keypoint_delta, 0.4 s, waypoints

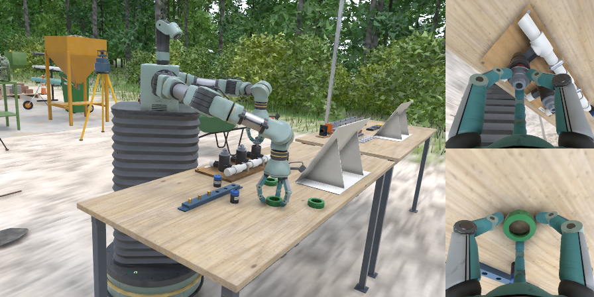R 212 465 1178, 0 100 0, -41 0 -91, 64, tips 0 -40 147, 35 20 146, -35 20 147. L 195 362 1704, 0 100 0, 64 0 -77, 32, tips 0 21 146, 20 -12 146, -23 -14 146. Base. Camera 484, 1 24 97, 100 -6 0

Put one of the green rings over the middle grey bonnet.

R500504500491500480509500522t500506499i494497499m506496499 L499515500491500511510500487t501493497i485506493m518508492 B500500500
